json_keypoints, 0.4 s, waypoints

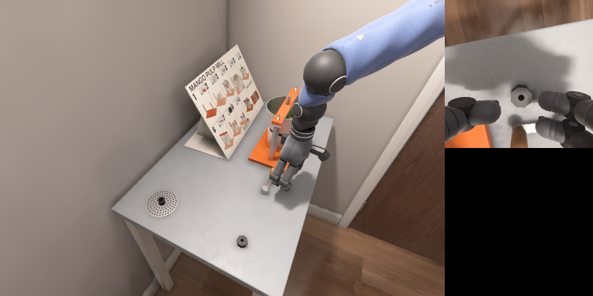R 710 -172 46, 0 1 -100, -19 98 1, 36, tips 0 -30 159, 15 28 160, -15 29 161. Base. Camera 453 280 618, 59 -44 -68, -60 -80 -1
{"arm": {"points": [710.3, -173.0, 165.6, 715.7, -199.6, 45.5, 704.9, -145.0, 45.8], "thumb": [0.0, -29.8, 159.0], "index": [15.2, 28.2, 160.3], "middle": [-15.2, 28.5, 160.6]}, "base": [0.0, 0.0, 0.000]}

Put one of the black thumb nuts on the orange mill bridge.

{"arm": {"points": [710.8, -175.0, 121.7, 716.7, -201.4, 1.5, 705.5, -146.9, 1.9], "thumb": [0.0, -29.7, 159.0], "index": [15.2, 28.3, 160.2], "middle": [-15.2, 28.6, 160.5]}, "base": [0.1, 0.0, 0.000]}
